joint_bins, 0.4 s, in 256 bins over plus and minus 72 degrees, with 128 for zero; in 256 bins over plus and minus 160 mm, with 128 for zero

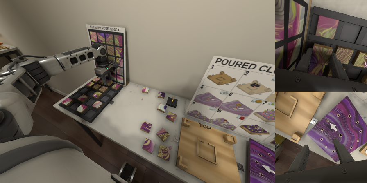R joints 78 87 -71 133 -85 96 3, 297 -324 131, 0 0 -100, 69 -72 0, 58. L joints 70 62 -70 77 81 -89 -78, 483 430 46, 0 0 -100, -100 1 0, 41. Torso joints 376. Base. Head 25 44. Camera 114 35 433, 65 30 -69, 42 -91 0

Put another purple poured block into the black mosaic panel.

128 128 128 128 128 128 128 134 126 127 128 127 127 130 128 72 128 128 128 128 128 128
